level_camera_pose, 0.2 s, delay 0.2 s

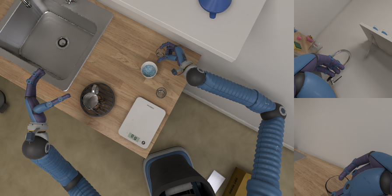R 67 992 368, -75 62 24, 16 -18 97, 34, tips 16 6 144, 15 75 142, 6 35 79, -9 32 69. L -342 709 150, 64 -3 77, 77 2 -64, 116, tips 15 27 139, 23 -111 142, 6 -111 142, -11 -111 137. Camera 1039, 0 99 14, 100 0 0
R517748342425562524516482597034t500500500i500500500m500500500r500500500 L414677288564497577577502436116t500500500i500500500m500500500r500500500

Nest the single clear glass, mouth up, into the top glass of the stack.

R517745342425562524516482597017t499512501i500486497m500500494r500501493 L415677288564497577577502436116
